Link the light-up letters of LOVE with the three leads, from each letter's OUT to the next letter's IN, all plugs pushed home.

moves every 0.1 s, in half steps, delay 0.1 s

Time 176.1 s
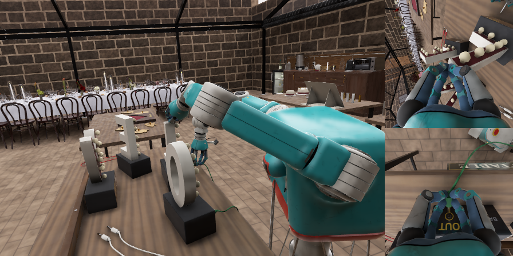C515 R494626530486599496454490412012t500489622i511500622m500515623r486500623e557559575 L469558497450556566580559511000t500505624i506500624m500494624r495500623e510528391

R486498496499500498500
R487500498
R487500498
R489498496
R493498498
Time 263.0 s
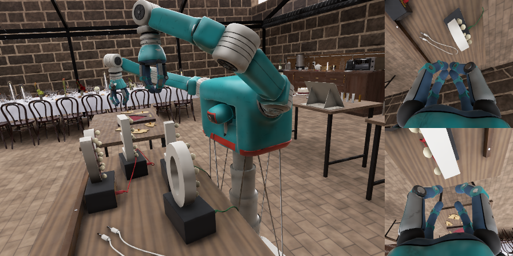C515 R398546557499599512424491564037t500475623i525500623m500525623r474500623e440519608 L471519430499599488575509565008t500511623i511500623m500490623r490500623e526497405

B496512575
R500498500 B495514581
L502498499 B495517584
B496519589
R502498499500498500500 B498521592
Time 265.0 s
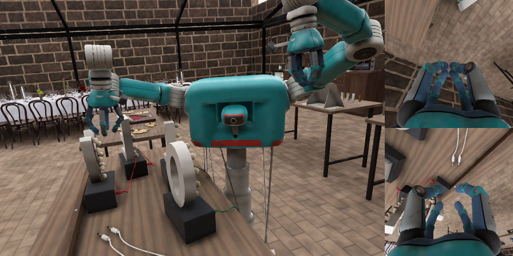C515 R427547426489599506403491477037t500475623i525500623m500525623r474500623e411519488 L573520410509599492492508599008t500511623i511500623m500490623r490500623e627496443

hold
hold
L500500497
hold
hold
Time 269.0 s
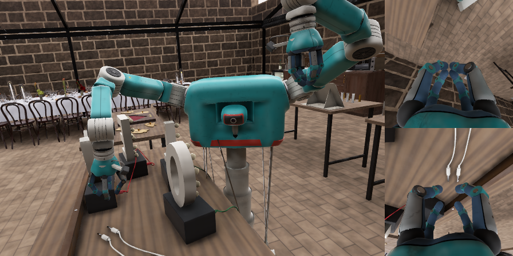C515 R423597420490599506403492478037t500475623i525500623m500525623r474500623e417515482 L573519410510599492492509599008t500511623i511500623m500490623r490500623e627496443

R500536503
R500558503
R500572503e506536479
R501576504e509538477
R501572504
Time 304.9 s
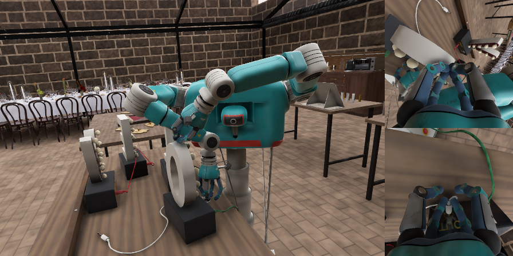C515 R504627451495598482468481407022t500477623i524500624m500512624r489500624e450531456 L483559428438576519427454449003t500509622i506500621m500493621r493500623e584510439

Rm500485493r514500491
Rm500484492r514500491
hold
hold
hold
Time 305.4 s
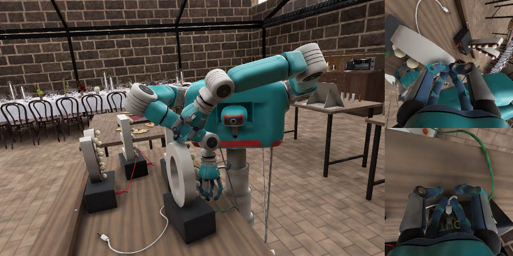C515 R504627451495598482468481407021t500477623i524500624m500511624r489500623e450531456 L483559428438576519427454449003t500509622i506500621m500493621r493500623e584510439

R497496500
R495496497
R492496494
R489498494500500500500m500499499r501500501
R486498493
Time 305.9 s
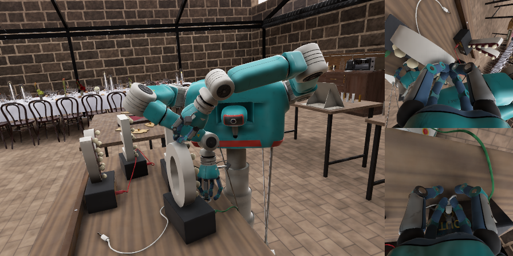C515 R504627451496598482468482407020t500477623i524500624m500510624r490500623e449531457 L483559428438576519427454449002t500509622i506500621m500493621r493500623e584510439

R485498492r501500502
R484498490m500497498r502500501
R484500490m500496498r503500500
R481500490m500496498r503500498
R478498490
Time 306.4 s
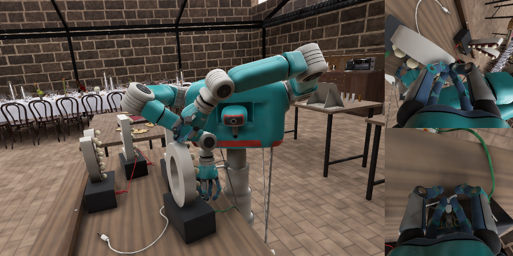C515 R503626451497598483468482407020t500477623i524500624m500511623r490500625e447530457 L483559428438576519428453449002t500509622i506500621m500493621r493500623e584510439

R477500488
R479502491
R481500490
R482500489
R484498487
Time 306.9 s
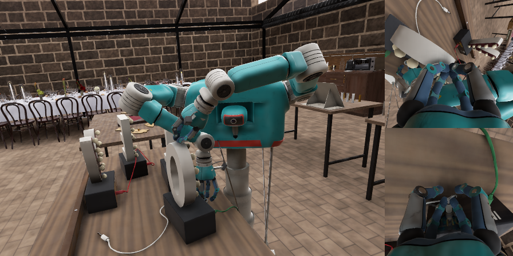C515 R501627450497598483469482407020t500477623i524500624m500510623r490500624e445530458 L483559428438576519428453449002t500509622i506500621m500493621r493500623e584510439

R485498489m500501501r500500499
Rm500501502
R484498490m500502502r501500498
Rm500502502r502500497
R484498490
Rm500503502r504500497
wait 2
Rm500499498r502500501
Rm500499497r503500502
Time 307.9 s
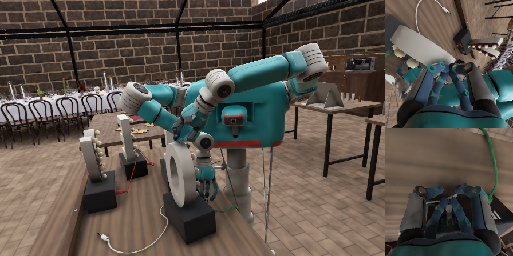C515 R500626450497598483469483407021t500477623i524500624m500511624r489500623e445530458 L483559428438576519428453449002t500509622i506500621m500493621r493500623e584510439

Rm500498496r505500501
Rr504500501
Rm500498498r505500499
Rm500498500r504500498
hold
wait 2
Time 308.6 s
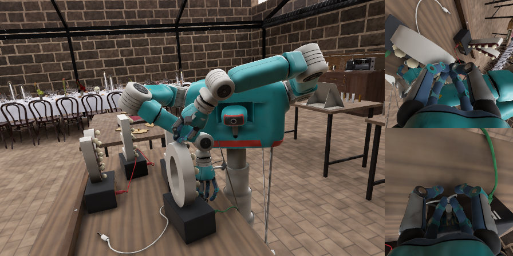C515 R500626450497598483469483407020t500477623i524500624m500510622r490500625e445530458 L483559428438576519428453449002t500509622i506500621m500493621r493500623e584510439

hold
hold
hold
hold
hold
hold
hold
hold
hold
Lr503500498
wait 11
Lt500497499
hold
hold
Lt500498499
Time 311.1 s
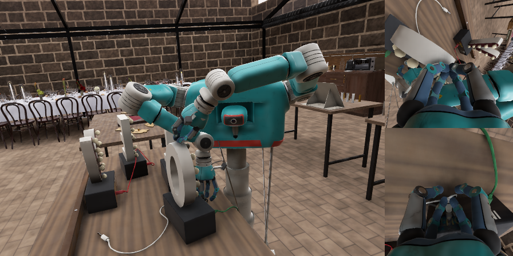C515 R500626450497598483469483407020t500477623i524500624m500510622r490500625e445530458 L483559428438576519428453449002t500508622i506500621m500493621r492500622e584510439

hold
hold
hold
hold
hold
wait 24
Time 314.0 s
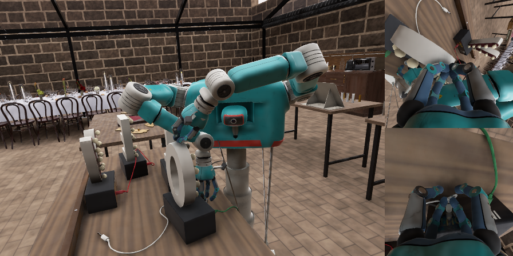C515 R500626450497598483469483407020t500477623i524500624m500510622r489500625e445530458 L483559428438576519428453449002t500508622i506500621m500493621r492500622e584510439

hold
hold
hold
hold
hold
hold
hold
Lt500499499
hold
hold
Lt500498499
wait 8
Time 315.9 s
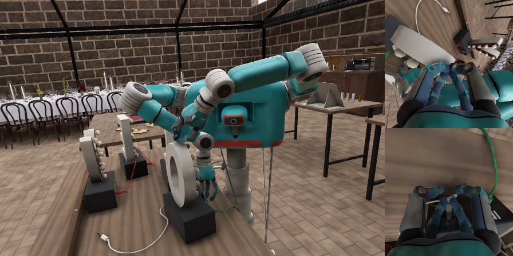C515 R500626450497598483469483407020t500477623i524500624m500510622r489500625e445530458 L483559428438576519428453449002t500509622i506500621m500493621r492500622e584510439

hold
hold
hold
hold
hold
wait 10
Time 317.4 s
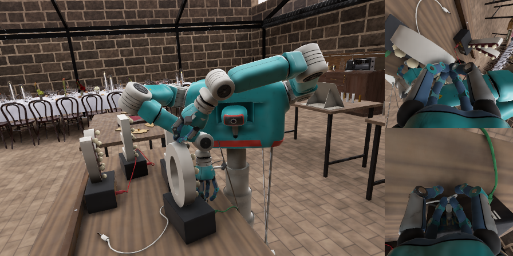C515 R500626450497598483469483407020t500477623i524500624m500510622r489500625e445530458 L483559428438576519428453449002t500509622i506500621m500493621r492500622e584510439

hold
hold
hold
hold
hold
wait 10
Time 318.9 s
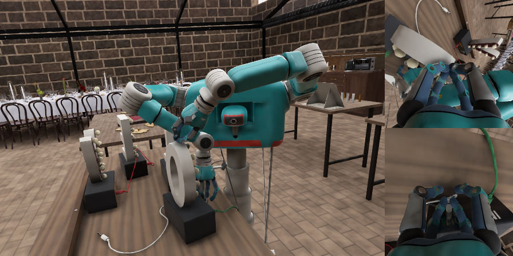C515 R500626450497598483469483407020t500477623i524500624m500510622r489500625e445530458 L483559428438576519428453449002t500509622i506500621m500493621r492500622e584510439

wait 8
Lt500497499
hold
hold
Lt500498499
hold
hold
hold
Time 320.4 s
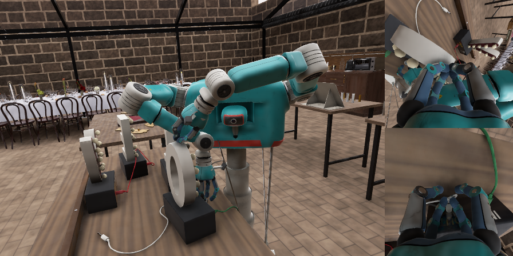C515 R500626450497598483469483407020t500477623i524500624m500510622r489500625e445530458 L483559428438576519428453449002t500509622i506500621m500493621r492500622e584510439

hold
hold
hold
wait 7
R493500495t500499500m500516501r485500498 L501494502
R502498499500500500500t500498500i501500500m500520501r482500497 L501476502t500501500i502500501m500498501r500500499
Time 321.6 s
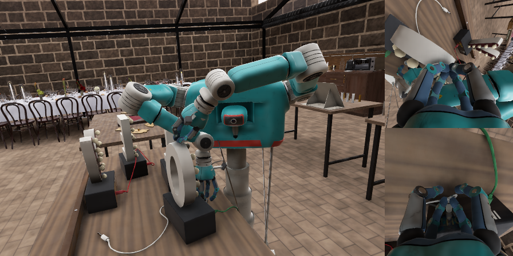C515 R500626450497598483468483407020t500477623i524500624m500510622r489500625e445530458 L483559428438576519427454449002t500509622i506500621m500493621r492500622e584510439

R506486500m500522500r479500496 L500458500t500505500i507500501m500494501r495500500
R505472503r481500498 L505452503500506500500t500506500i509500501m500492501r492500501
R508454509m500503500r493500500e507462505 L526462506499520498500i507500501m500494501r494500501
R504440517500506500500m500497501r502500502 L552476508499534496500t500502501i503500501m500497501r497500501
R487440540500524500500m500495501 L572486510498546491500t500499501i500500501m500501501
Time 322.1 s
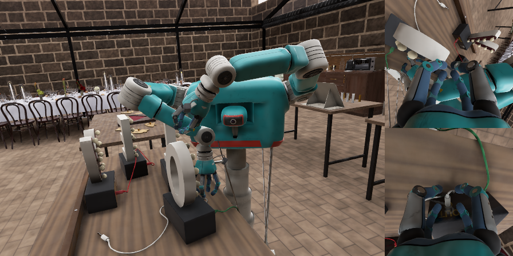C515 R502619451497598483468483407042t500475623i525500624m500530623r469500621e445525459 L487550429442578525421455457016t500514622i514500623m500485622r486500623e585507440

R463450561501542502500r506500502 L581490512495556488500r501500501
R436462558501546502500 L584494515491560487500t500498500i498500500m500502500r502500500
R416474541501542502500r502500500 L584496515487560482500m500502500
R404486520504530502500e413482562 L581496515483558480500t500499500i498500500
R395496504504518502500e412486573 L578494514480556483500t500499500m500502500r501500500
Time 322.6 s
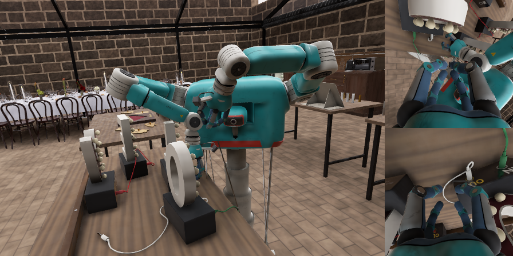C515 R483609463491599487436484425037t500475623i525500624m500526623r475500623e428516471 L512549433476588542406468513012t500512623i513500623m500487623r488500623e592508438

R394504494504512502500e415494579 L580494516478556484500r501500500
R396510489506510500500e428500578 L581494517474556485500i499500500
R396512481506510500500e439502573 L580494516473556487500t500499501i499500500m500501500r501500500
R397512475504510502500e453504565 L580494516474556491500
R399510468504510502500e466504553 L581494517474556494500t500499500r501500500
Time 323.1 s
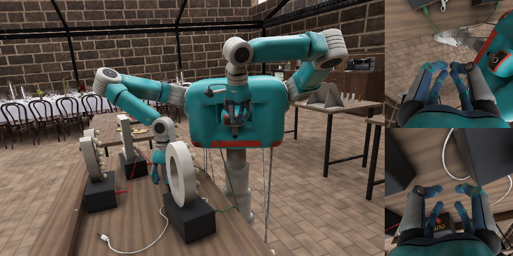C515 R457611459489599492429487431037t500475623i525500624m500526623r475500623e412516488 L533548436504596526421487560010t500511623i512500623m500489623r488500623e599501439

R401508461504512502500e476504539 L584494518473556497500e568472515
R409508449504516502500e489508518 L585494516477558501500e580478516
R418510436504520502500e501512492 L588494516480558501500
R435510419506524500500e514516464 L585494516486556502500
R449510407503528500500e525522444 L578494514490552503500
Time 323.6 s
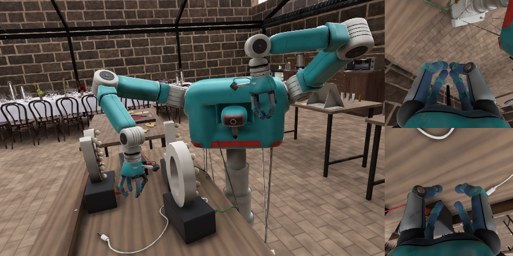C515 R432615445488599499419489442037t500475623i525500624m500526623r475500623e407518496 L556547440512599499464506593008t500511623i511500623m500489623r489500623e620495443

R456512403503532500500 L562496510494540502500
R459516403503532500500 L541496507498528501500
R463522408501532502500 L520498504500514500500
R466526418501530502500 L505498503
R475524437500524500500
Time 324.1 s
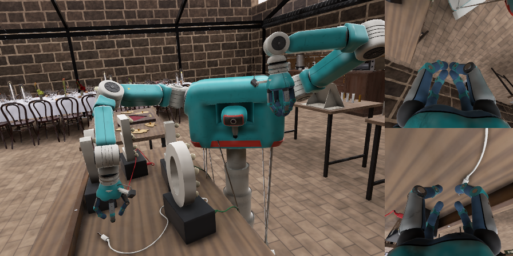C515 R420621417489599507405492470037t500475623i525500624m500526623r475500623e418531476 L568547442509599492491509599008t500511623i511500623m500489623r489500623e636497447

R482518458498516501500
R490506479498508501500
R496498495
hold
hold
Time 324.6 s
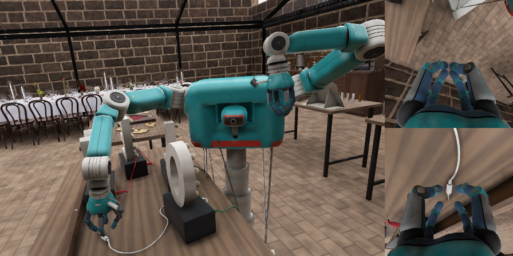C515 R418624411490599507403492477037t500475623i525500624m500526623r475500623e421537472 L568547442509599492491509599008t500511623i511500623m500489623r489500623e636497447

hold
hold
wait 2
R500512503498508501500
R501528502498514501500
R501534502498514501500
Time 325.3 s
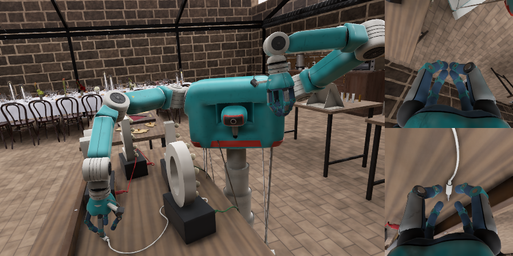C515 R418626412490599507402491481037t500475623i525500624m500526623r475500623e421537472 L568547442509599492491509599008t500511623i511500623m500489623r489500623e636497447

R500532500498510501500e511520491
R500528500500506500500e512518492
R501524502
R501514502
hold
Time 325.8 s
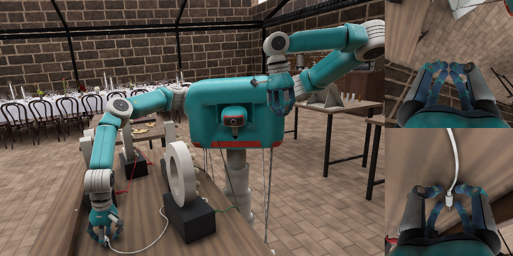C515 R418634411490599507401491488037t500475623i524500623m500526623r475500623e424543469 L568547442509599492491509599008t500511623i511500623m500489623r489500623e636497447

Ri501500500
L500498500
hold
Ri502500500
Rt500504500i497500500m500495500r504500500
Ri496500500r505500500
R498500504t500505500m500495500
Rt500505500i495500500m500494500r505500500
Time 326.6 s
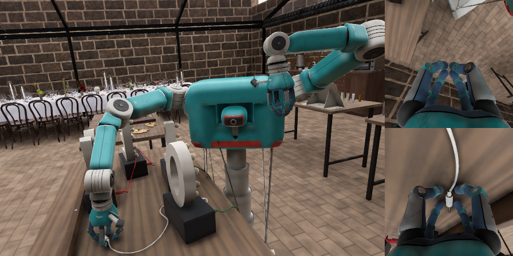C515 R418634411490599507401491488032t500478623i523500623m500523623r477500623e424544469 L569547442509599492491509599008t500511623i511500623m500489623r489500623e636497447

Rt500504500i496500500m500495500r505500500
Rt500504500i496500500m500494500r505500500
Rt500504500i496500500m500494500r505500500
Rt500504500i496500500m500496500r505500500
Rt500504500i496500500m500500499r500500499
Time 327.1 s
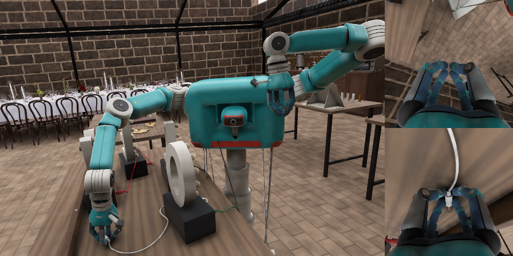C515 R418634412490599507401491488019t500484623i517500623m500517624r483500623e424543470 L568547442509599492491509599008t500511623i511500623m500489623r489500623e636497447

Rt500504500i495500500m500500499r500500499
Rt500499500i495500500
Rt500501500i499500500m500498499r501500500
R498498501t500506497i492500496m500488495r511500496
R498490501t500513493i484500490m500480489r519500490
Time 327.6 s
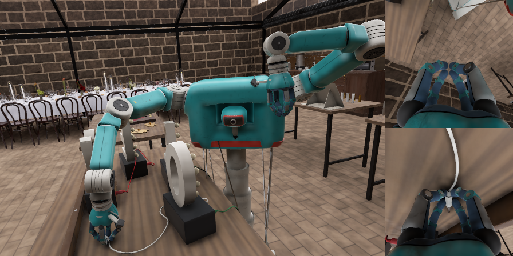C515 R418634412490599507401491488018t500486623i513500623m500517624r482500623e424543470 L568547442509599492491509599008t500511623i511500623m500489623r489500623e636497447

R501482502t500517490i478500485m500475485r525500485
R501468502m500477486r522500486
R501462502r523500486
R500462500i480500487
R498468501
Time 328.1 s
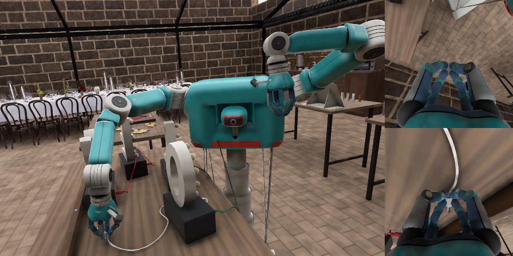C515 R418629412490599507401491488011t500490622i510500621m500514623r485500622e423540471 L568547442509599492491509599008t500511623i511500623m500489623r489500623e636497447

R501476502
R501484502
hold
hold
hold
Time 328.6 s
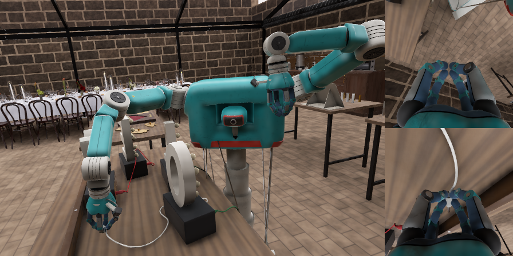C515 R417624412490599507401491488011t500490622i510500621m500514623r486500622e422537472 L568547442509599492491509599008t500511623i511500623m500489623r489500623e636497447

hold
hold
R503498503
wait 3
R507488520500494500500
R514478544500486500500e475460527
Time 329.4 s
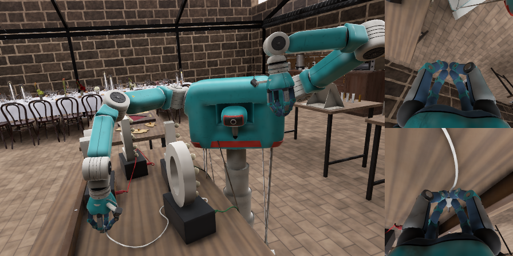C515 R418624412490599507401491488011t500490622i510500621m500514623r486500622e422537472 L568547442509599492491509599008t500511623i511500623m500489623r489500623e636497447

R521472567499478498500e466444543
R528468581499474498500
R533472593500470500500
R534478600500468500500
R533484603502468499500
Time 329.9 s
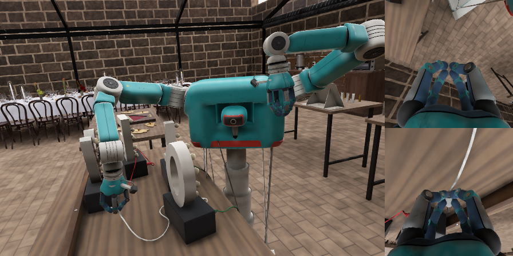C515 R424618430489599504406491467011t500490622i510500621m500514623r486500622e412523484 L568547442509599492491509599008t500511623i511500623m500489623r489500623e636497447

R533488603502468499500
R529492604502468499500
R526492604502468499500
R518492601502470499500
R513494592502472499500
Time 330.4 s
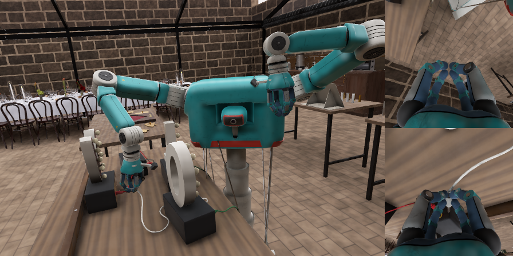C515 R432615458488599501420491440011t500490622i510500621m500514623r486500622e403518503 L568547442509599492491509599008t500511623i511500623m500489623r489500623e636497447

R509496572500476500500
R503496550501484502500
R501496526503492500500
hold
R501498502
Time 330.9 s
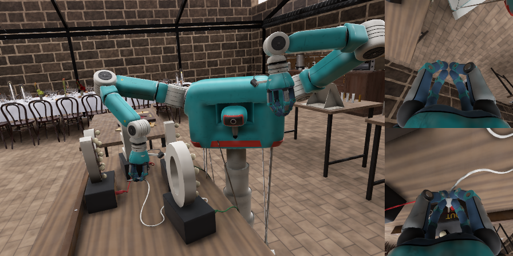C515 R433614474488599499433491427011t500490622i510500621m500514623r486500622e399518516 L568547442509599492491509599008t500511623i511500623m500489623r489500623e636497447

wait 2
R500498500
hold
R502498499 B500500499
L498498501 B500500497
R502496499 L497498500500502500500 B500500496
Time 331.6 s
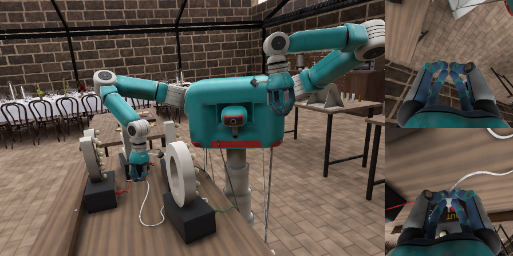C515 R433615474488599500433491427011t500490622i510500621m500514623r486500622e399518516 L568547442509599492491509599008t500511623i511500623m500489623r489500623e635497447

R502496499500498500500 L496498501 B500500494
R502498499 L497496503500502500500 B500500492
R502498499 L495496504 B500500491
R503498495497498500500 B500499491
R505498490 L496498501 B499499490
